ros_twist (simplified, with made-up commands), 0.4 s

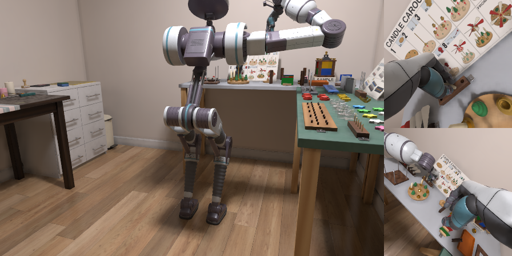R 500 -345 1148, 0 0 -100, 96 30 0, 30, tips 21 33 153, 34 83 155, 9 83 154. L 823 -64 866, 6 17 -98, -99 13 -4, 4, tips 21 -43 153, 34 -66 155, 9 -68 155. Base. Camera -1533 -490 1032, 91 33 -26, 33 -94 -2

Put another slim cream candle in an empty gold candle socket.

right_twist: {linear: {x: 0.000, y: 0.000, z: 0.000}, angular: {x: 0.00, y: 0.00, z: 0.00}}
right_gripper: {position: 0.030}
right_thumb: {thumb_x: 0.000, thumb_y: 0.000, thumb_z: 0.000}
right_index: {index_x: 0.000, index_y: 0.000, index_z: 0.000}
right_middle: {middle_x: 0.000, middle_y: 0.000, middle_z: 0.000}
left_twist: {linear: {x: 0.000, y: 0.000, z: 0.039}, angular: {x: 0.00, y: 0.00, z: 0.00}}
left_gripper: {position: 0.000}
left_thumb: {thumb_x: 0.000, thumb_y: -0.014, thumb_z: -0.005}
left_index: {index_x: -0.002, index_y: 0.002, index_z: -0.003}
left_middle: {middle_x: -0.001, middle_y: 0.006, middle_z: -0.003}
cmd_vel: {linear: {x: 0.000, y: 0.000}, angular: {z: 0.000}}
